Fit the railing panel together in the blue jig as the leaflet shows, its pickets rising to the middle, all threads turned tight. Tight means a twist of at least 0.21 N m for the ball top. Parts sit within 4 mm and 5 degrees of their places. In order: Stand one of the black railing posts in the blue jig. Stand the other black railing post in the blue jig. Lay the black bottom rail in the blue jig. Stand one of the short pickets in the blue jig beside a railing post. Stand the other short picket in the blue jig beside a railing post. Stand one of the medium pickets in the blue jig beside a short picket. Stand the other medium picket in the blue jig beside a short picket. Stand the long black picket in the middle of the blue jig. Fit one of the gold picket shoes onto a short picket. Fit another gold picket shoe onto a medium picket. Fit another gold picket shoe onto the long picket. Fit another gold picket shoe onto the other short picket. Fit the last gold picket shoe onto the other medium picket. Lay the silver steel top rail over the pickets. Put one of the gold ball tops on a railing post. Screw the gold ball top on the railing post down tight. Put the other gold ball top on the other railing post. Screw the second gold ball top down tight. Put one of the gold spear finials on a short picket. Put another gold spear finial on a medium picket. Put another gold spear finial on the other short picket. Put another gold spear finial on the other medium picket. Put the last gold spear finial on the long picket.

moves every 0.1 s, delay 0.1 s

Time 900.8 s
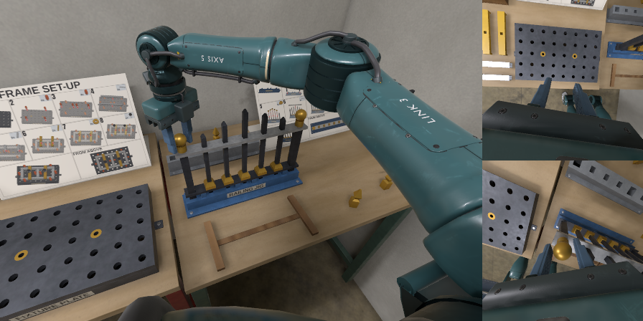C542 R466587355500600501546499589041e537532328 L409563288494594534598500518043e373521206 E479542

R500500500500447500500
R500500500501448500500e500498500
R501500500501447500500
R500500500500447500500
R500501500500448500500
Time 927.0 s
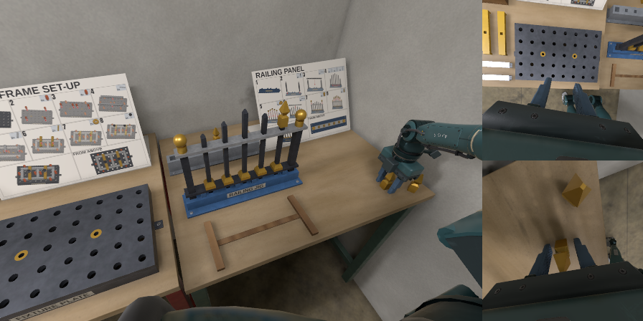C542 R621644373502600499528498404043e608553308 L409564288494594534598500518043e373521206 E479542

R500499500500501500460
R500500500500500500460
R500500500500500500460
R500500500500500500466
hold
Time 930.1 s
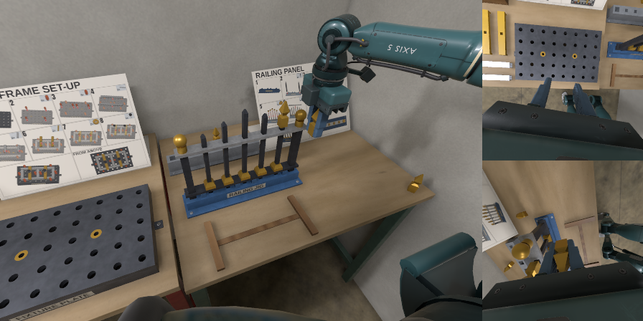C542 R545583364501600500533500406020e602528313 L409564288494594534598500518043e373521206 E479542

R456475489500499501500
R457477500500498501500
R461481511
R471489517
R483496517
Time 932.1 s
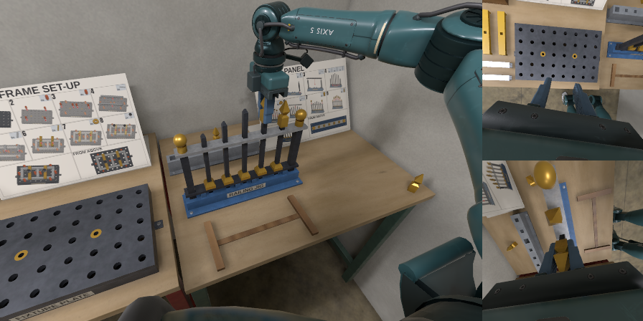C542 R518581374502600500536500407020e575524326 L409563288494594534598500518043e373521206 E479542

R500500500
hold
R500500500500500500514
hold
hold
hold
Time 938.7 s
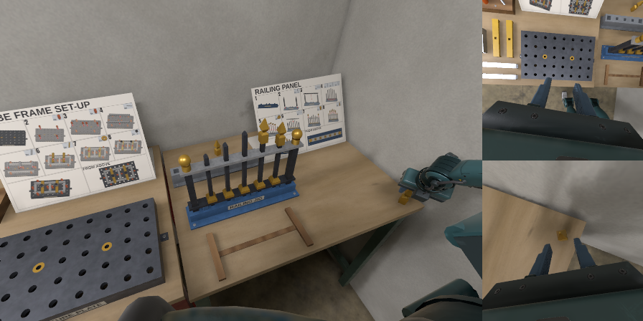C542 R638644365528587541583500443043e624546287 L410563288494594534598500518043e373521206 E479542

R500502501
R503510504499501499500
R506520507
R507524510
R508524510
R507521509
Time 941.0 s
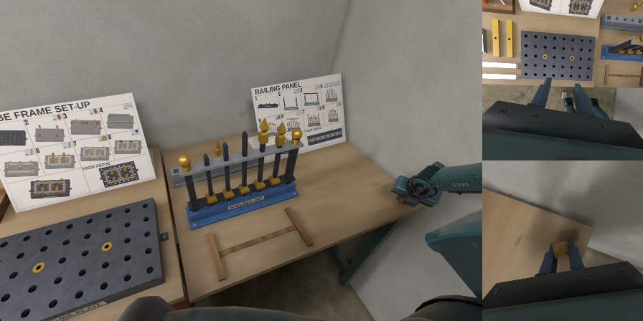C542 R643657371530587540582498443020e616553299 L409563288494594534598500518043e373521206 E479542

R477473503500496500500
R462478506500494500500
R452484507500492500500
R447487507500492500500
R446487507500492501500
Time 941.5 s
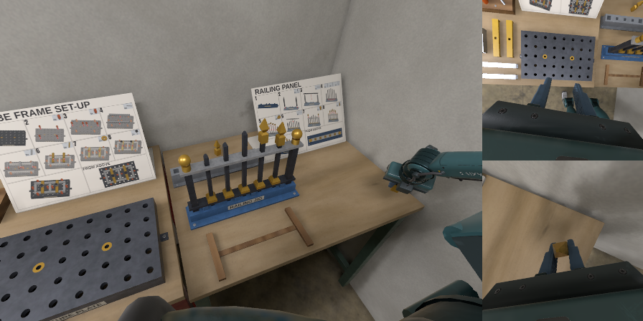C542 R628643373527587542586498450020e621547293 L410563288494594534598500518043e373521206 E479542

R445487507500491501500
R446487508500491500500
R446487507500491500500
R446486506500491500500
R447485503500492500500
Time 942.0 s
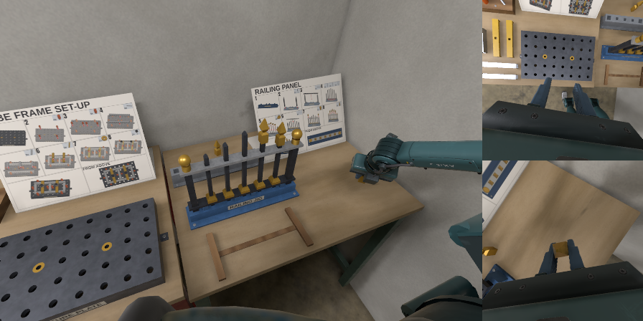C542 R598636377519587546593499464020e619547297 L410563288494594534598500518043e373521206 E479542

R446483500500492501500e491496513
R448481497500491501500e491495512
R449479494500491500500e491495512
R450478491500491500500
R451477489500491500500
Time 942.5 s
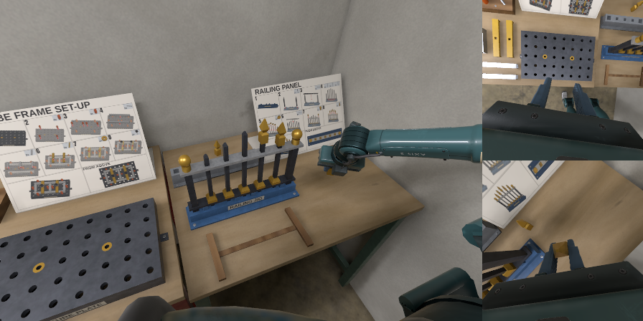C542 R570626376511586549598499479020e614545303 L410564288494594534598500518043e373521206 E479542

R451476488500491500500
R451476488500492500500
R451477488499492500500e482493518
R451476488499491501500e480492518
R452477488500491501500e478490517
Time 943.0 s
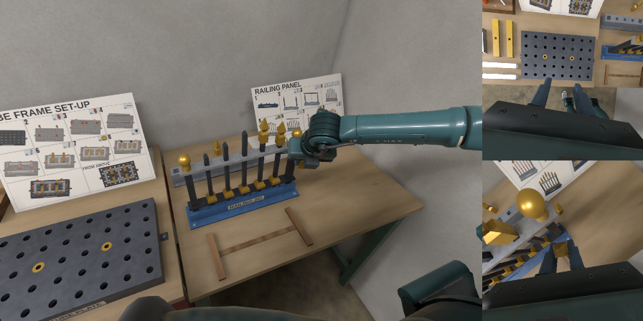C542 R544613370503586550600499495020e607543311 L409563288494594534598500518043e373521206 E479542

R451477488500492500500
R451476488500492500500
R451476488500491500500
R451476488500491500500
R451476488500491500500
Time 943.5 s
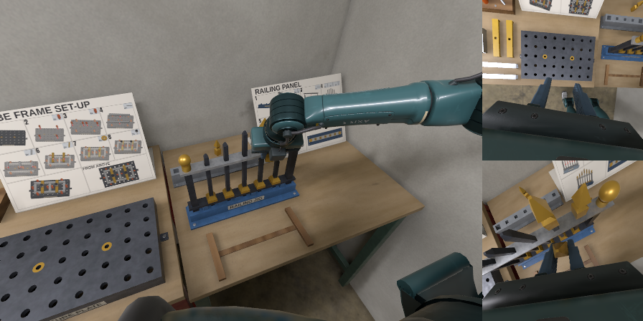C542 R518601363495586550599499511020e593538321 L410563288494594534598500518043e373521206 E479542

R451476488500492501500e465486514
R451477488500492501500
R451481488500490500500
R453487488500489500500
R465499491500491501500
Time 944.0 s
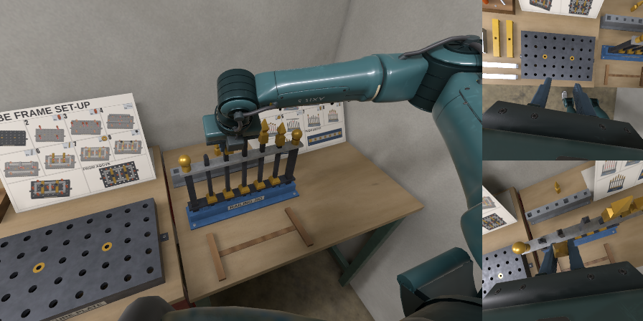C542 R491589356487586549596499527020e573532328 L410564288494594534598500518043e373521206 E479542

R480510495500494501500
R492510498
R498504500500499500500
hold
hold
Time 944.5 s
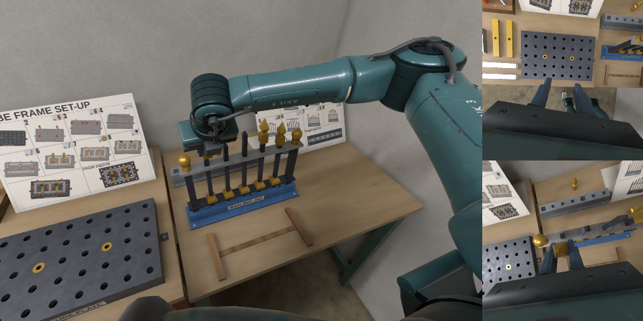C542 R481591354482586547593500537020e566534330 L410564288494594534598500518043e373521206 E479542

R497501510
R493504519
R493508518
R496511511e493503501
R499513505
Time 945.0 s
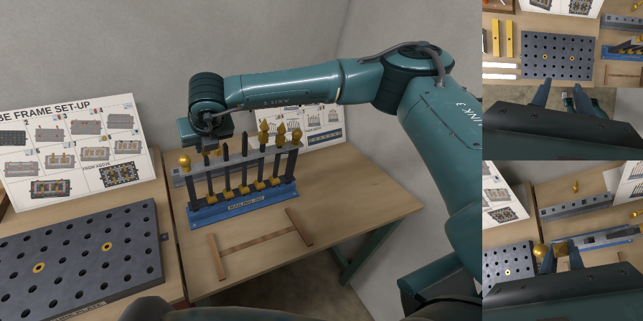C542 R479593360482587547593500537020e563535330 L410564288494594534598500518043e373521206 E479542

R499513502
R500516500
R500518500
R500512500
hold
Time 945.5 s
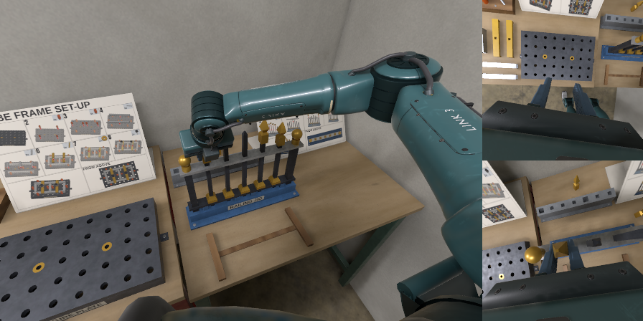C542 R478602361482587547593500537020e562538330 L410564288494594534598500518043e373521206 E479542

hold
R500500500500500499514
hold
hold
hold
R501498499
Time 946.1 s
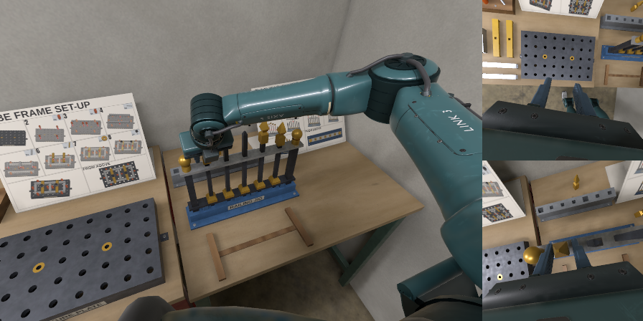C542 R478602361483587547593499537034e562539330 L410564288494594534598500518043e373521206 E479542

R502490495
R504481490
R505473485
R506468484
R504463488e507480497
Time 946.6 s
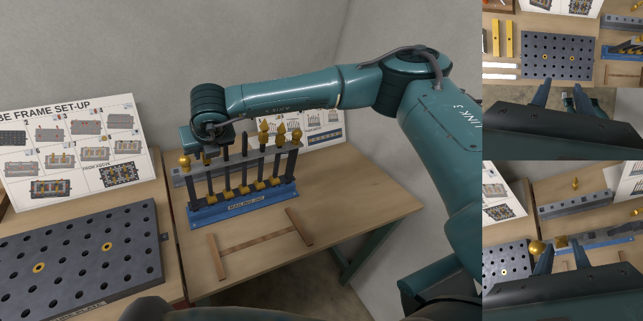C542 R480594357482586547593499537034e564535330 L410564288494594534598500518043e373521206 E479542

R502460493500500500500e504477496
R501459496
R500461499
R500469500
R500479500
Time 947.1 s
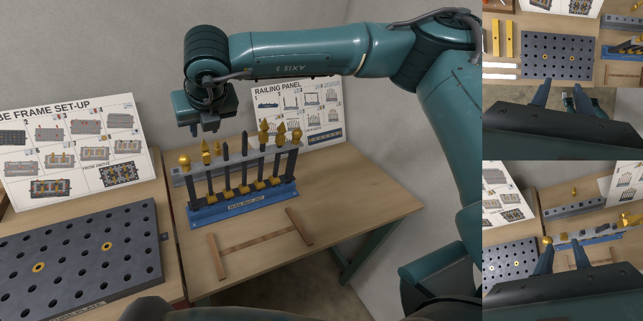C542 R481573353482586547593499537034e566525328 L409563288494594534598500518043e373521206 E479542

R499489501
hold
R500500500
hold
hold
B500496500
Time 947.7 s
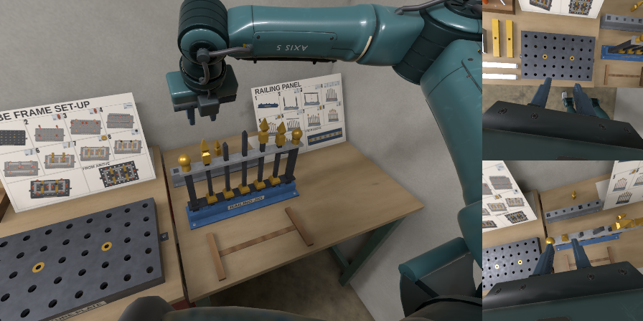C542 R481567353483586547593499536034e566522328 L410563288494594534598500518043e373521206 E479542

B500489500
B500481500
B500475500
B500470500
B500468500
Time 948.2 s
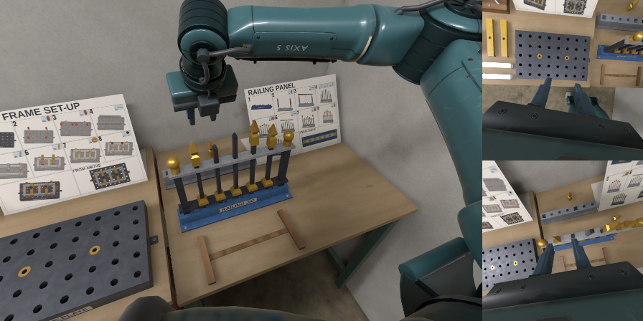C542 R481567353483586547593499536034e564522327 L410563288494594534598500518043e371521205 E479542

B500468501
B500470501
B500474500
B500481500
B500489500
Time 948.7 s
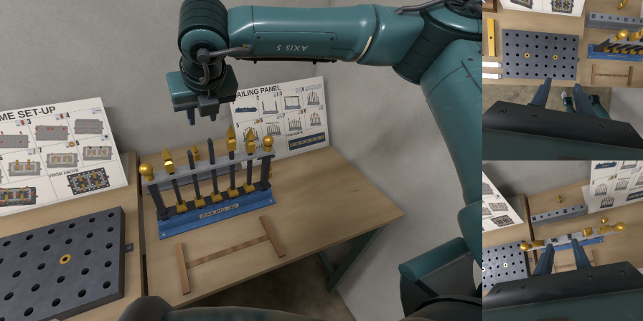C542 R481567353482586547593499536034e565522327 L409563288494594534598500518043e372521205 E479542

B500495500
B503495500
B509489500
B515481500
B519474500
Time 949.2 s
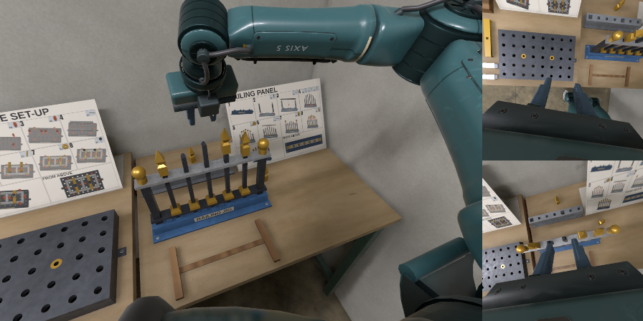C542 R481567353483586548593499536034e566522327 L410563288494594534598500518043e373521205 E479542

B522469500
B523467500
B523468500
B521471500
B518476500
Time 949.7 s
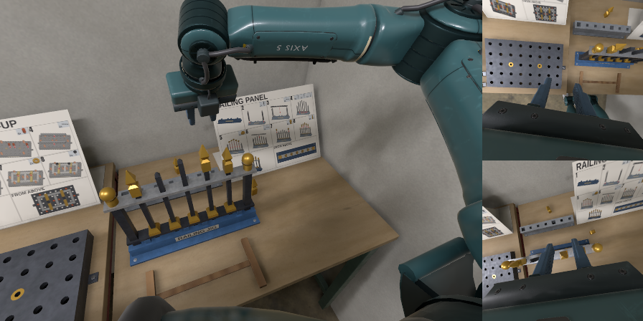C542 R481567353483586547593499536034e565522326 L409563288494594534598500518043e372521204 E479542

B513482499
B508490499
hold
hold
hold
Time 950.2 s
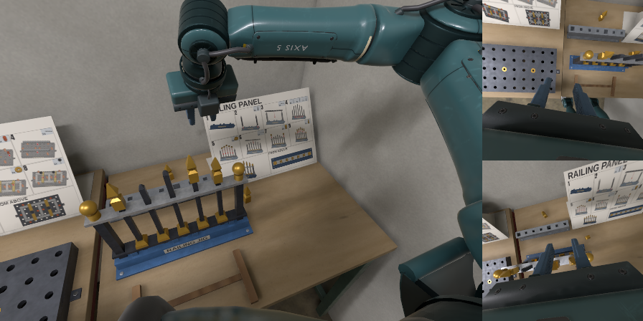C542 R481567353482586547593499537034e566522327 L409563288494594534598500518043e373521206 E479542

hold
hold
hold
hold
R512500508498500499509
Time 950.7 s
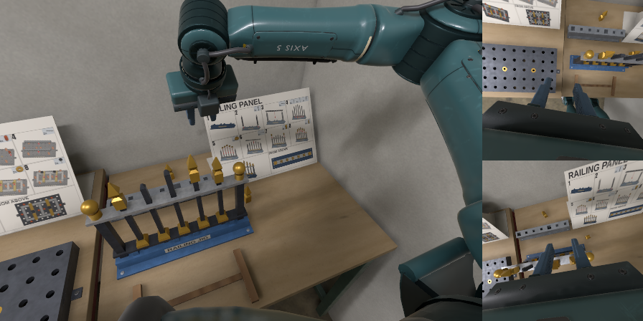C542 R481567353483586547593499536034e566522328 L410563288494594534598500518043e373521206 E479542

R525501517496499498500
R536502524494499498500
R541504528493499497500
R541513528491499496500
R537524525490499496500
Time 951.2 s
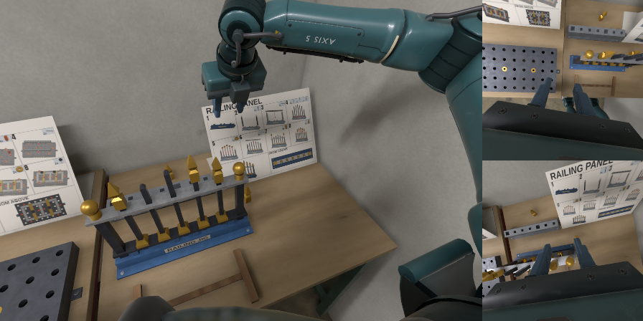C542 R497569364486591539593498538043e576525326 L409563288494594534598500518043e373521206 E479542

R527538518491499496500
R516548511491498496500e501515502
R507553505492498496500
R502554501493499496500
R500555499493499497500
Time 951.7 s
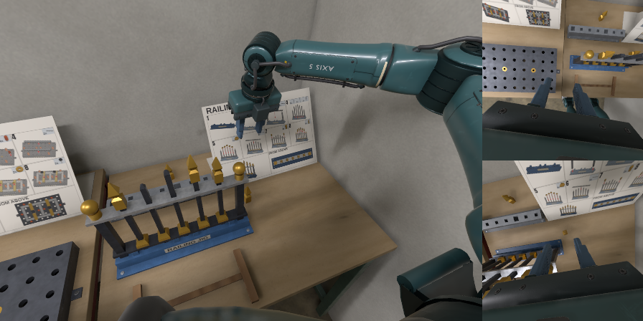C542 R507592371492597522591498541043e580533326 L410563288494594534598500518043e373521206 E479542

R500555500493499497500
R500554500493499497500
R500555499492499497500
R500554499493499497500
R500550500494499497500
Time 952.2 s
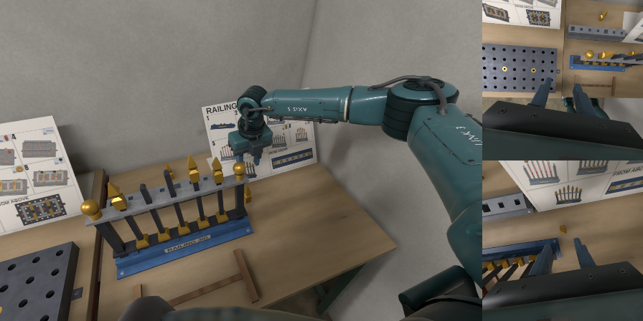C542 R508622371498600508590498543043e572547329 L410563288494594534598500518043e373521206 E479542

R500540500495499498500
R500528500496499499500
R500514500
hold
hold
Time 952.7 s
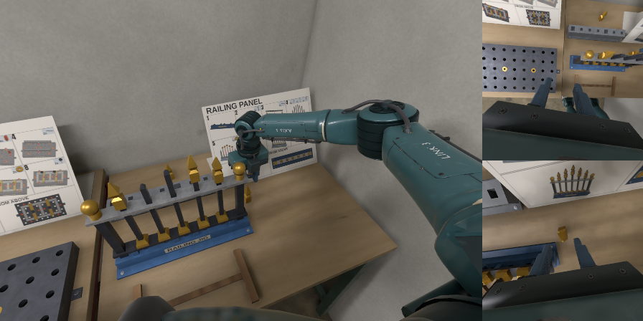C542 R507638370501600500589499545043e564556329 L410563288494594534598500518043e373521206 E479542

hold
hold
R500511500500499500500
R500522500500497500500
R501528500499496500500
R500528501500497500500
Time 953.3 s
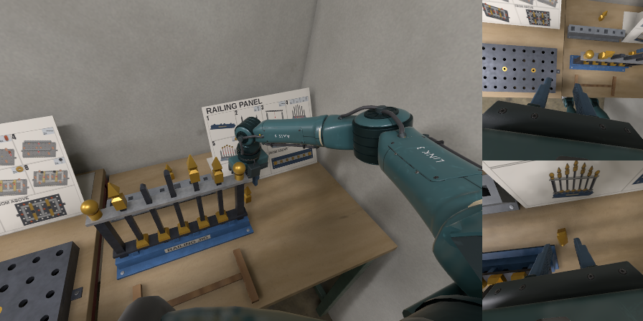C542 R507644371501600500588499547043e563559328 L410563288494594534598500518043e373521206 E479542

R500528500
R500526499
R500523500500500500500
R500520500
R500511500
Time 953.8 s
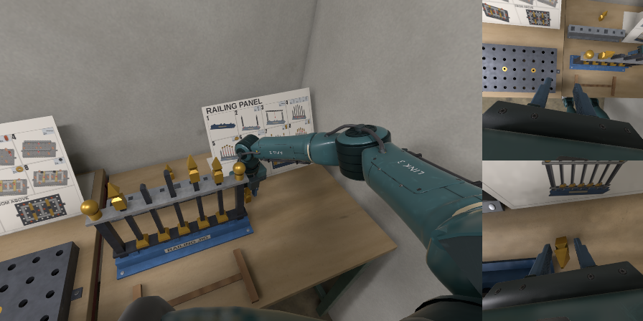C542 R507657371501600500587499549043e558567327 L409563288494594534598500518043e373521206 E479542

R500503500
hold
R500500500500500500460
R500500500500500500460
R500500500500500500461
hold
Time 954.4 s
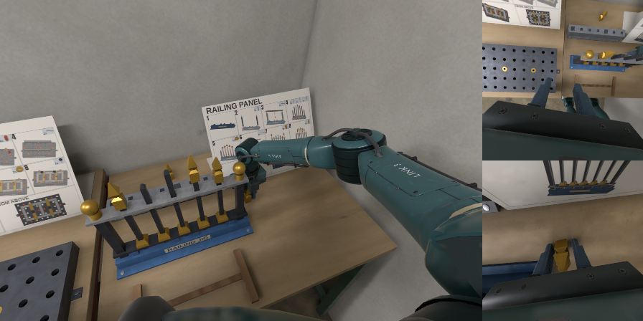C542 R507659370501600500587499549030e556568326 L410563288494594534598500518043e373521206 E479542

hold
hold
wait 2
R500487500
R500474500
R499464500
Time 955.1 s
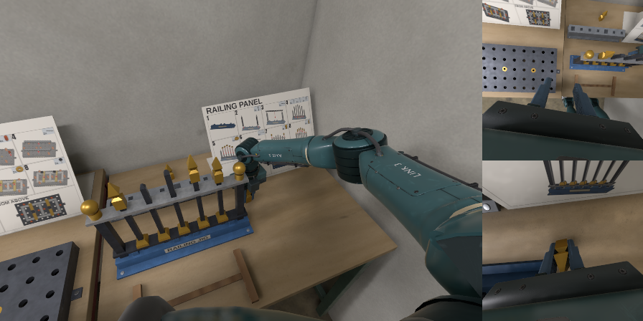C542 R508657370501600500587499549020e557567326 L410563288494594534598500518043e373521206 E479542

R500461499e511475507
R500454500500501500500e513472506
R500449500
R500446500499501500500
R500446500499501500500
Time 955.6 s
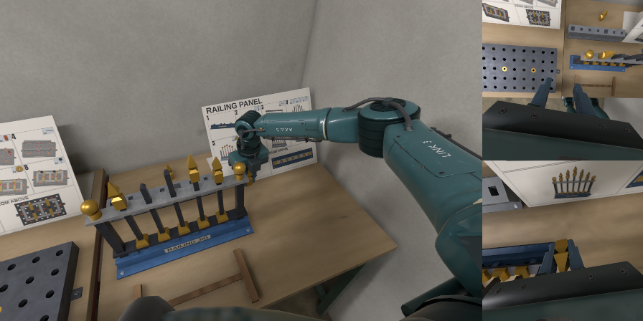C542 R508634371501600501588499548020e565554329 L410563288494594534598500518043e373521206 E479542

R499445500
R499445500500501500500
R500445501500502500500
R500446500
R500446500
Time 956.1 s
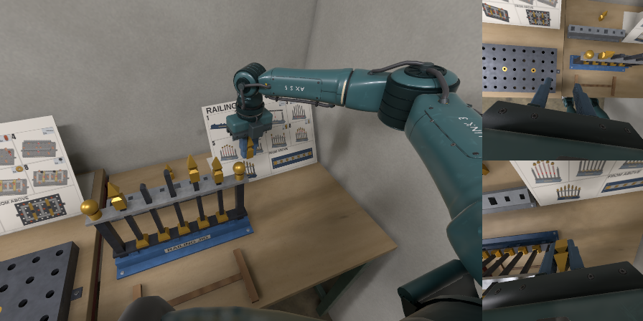C542 R508605371501600501589499546020e570541329 L410563288494594534598500518043e373521206 E479542

R500446500500501499500
R499446500
R496446498500501500500
R490450491499502500500e490474497
R482456483
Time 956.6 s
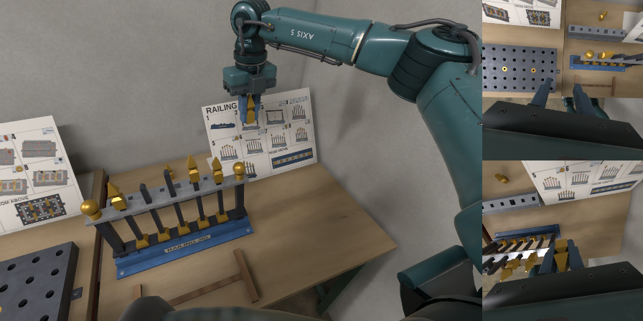C542 R507576371502600501590498544020e568528328 L410563288494594534598500518043e373521206 E479542

R472469475500501500500
R465483468500501500500
R461493465500501500500
R460498464500501500500
R459500463500502500500
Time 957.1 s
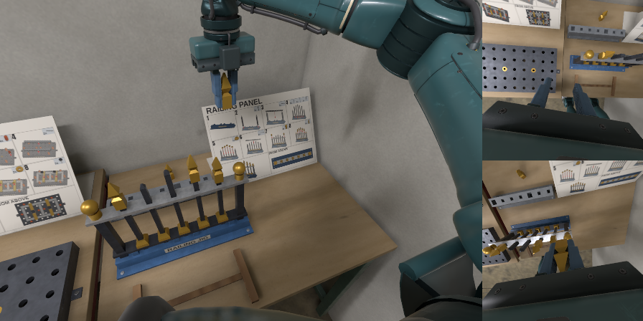C542 R492561357502600501591498541020e559520328 L410563288494594534598500518043e373521206 E479542

R459500463
R460500463
R460501463500501501500
R460502464
R460506464500501500500
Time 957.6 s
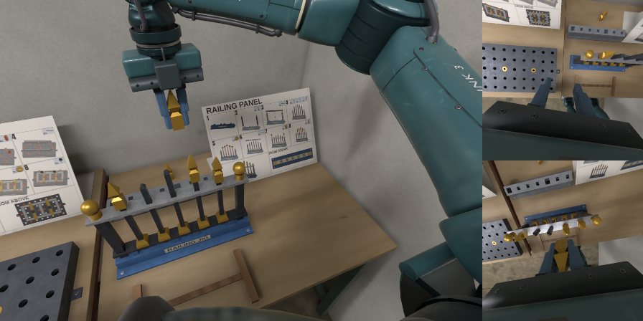C542 R470562337501600501592498539020e543518326 L410563288494594534598500518043e373521206 E479542

R464518468500502500500
R471531473
R482541483
R491546492500501501500
R497539498
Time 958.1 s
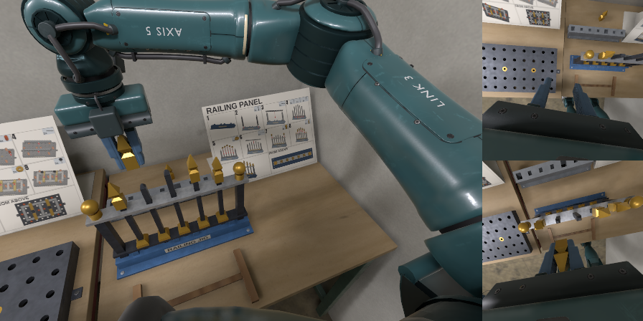C542 R453574321501600502593498537020e528522324 L410563288494594534598500518043e373521206 E479542

R500528499
R501514500500500500500
R500505500
hold
hold
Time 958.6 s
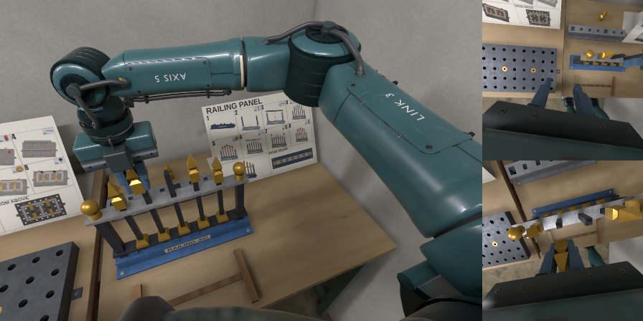C542 R453587320500600501593499537020e528528325 L410563288494594534598500518043e373521206 E479542

hold
hold
hold
R500499500
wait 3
R496501510
R493503520
R493507518
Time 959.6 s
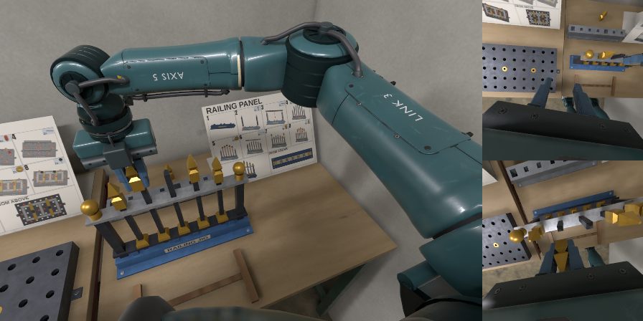C542 R451587323501600501593499537020e527528325 L409563288494594534598500518043e373521206 E479542

R496511511
R498513505
R500514502
R500516500
R500517500500501500500
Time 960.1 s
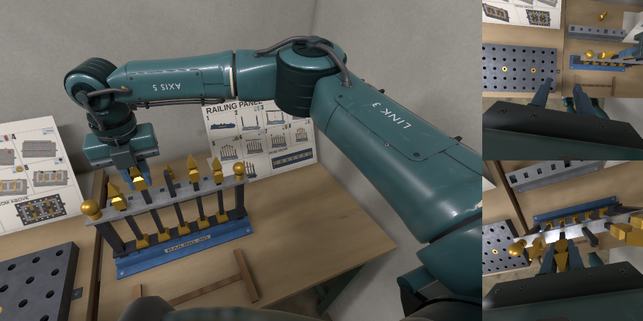C542 R450593328501600501593499537020e525532324 L410563288494594534598500518043e373521206 E479542

R500512500
hold
hold
hold
R500501500500500500514
hold
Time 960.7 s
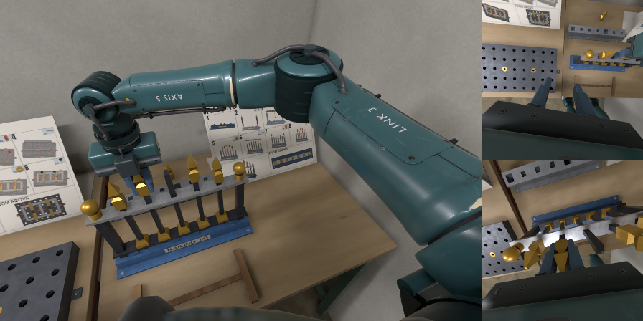C542 R450597328500600501593499536020e525534325 L410563288494594534598500518043e373521206 E479542

hold
hold
R500497500
R500486500
R500472500
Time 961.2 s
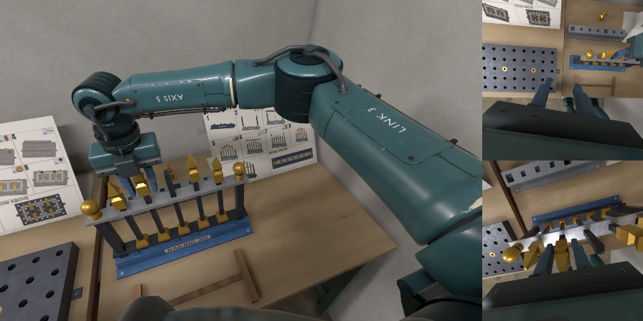C542 R450597328501600501593499536034e525534325 L410563288494594534598500518043e373521206 E479542

R499462500
R500459500
R500464500
R500473500
R500486500
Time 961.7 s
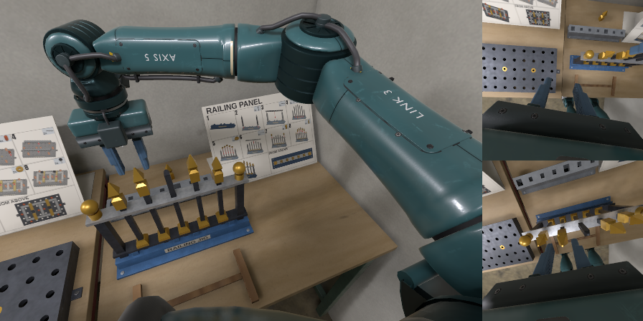C542 R450579328500600501593499536034e525525323 L410563288494594534598500518043e373521206 E479542

hold
hold
hold
hold
hold
R499501500
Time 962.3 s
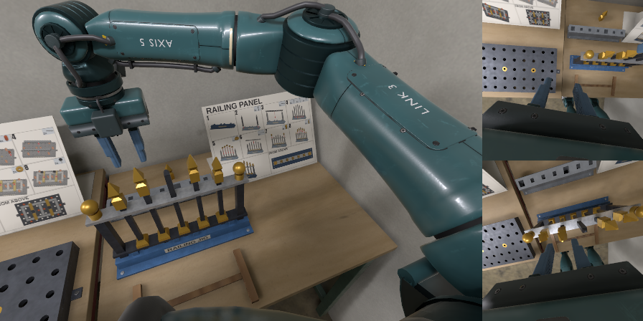C542 R450575328501600501593499536034e525524323 L410563288494594534598500518043e373521206 E479542

hold
hold
hold
B495500500
B483500500
B468500500
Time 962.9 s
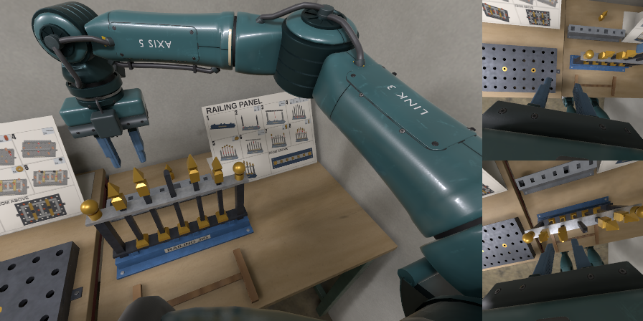C542 R450576328501600501593499536034e525524322 L410563288494594534598500518043e373521205 E479542

B459500500
B460500499
B471500499
B488500501
B499499505
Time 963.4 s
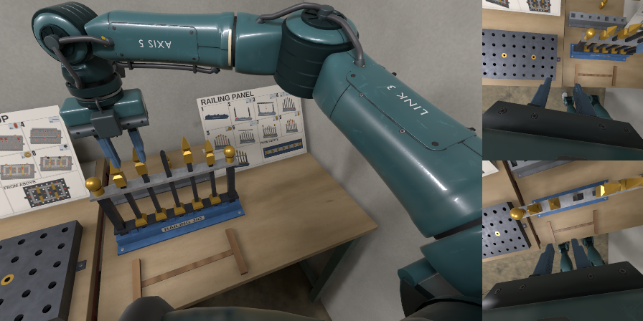C542 R449575328500600502593499536034e524524324 L409563288494594534598500518043e373521207 E479542

B502496513
B499493522
B497489531
B495486539
B495484547
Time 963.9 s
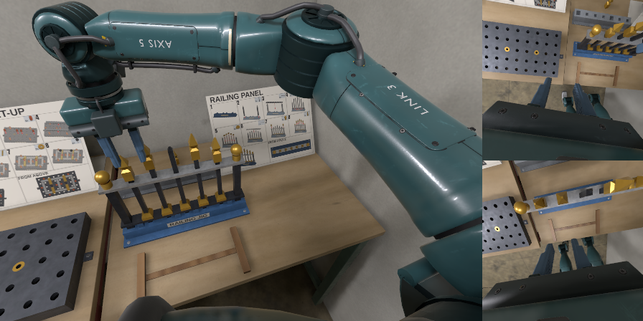C542 R450575328501600501593499536034e525524323 L410563288494594534598500518043e373521206 E479542

B495482554
B494480561
B493478567
B493476572
B493474576
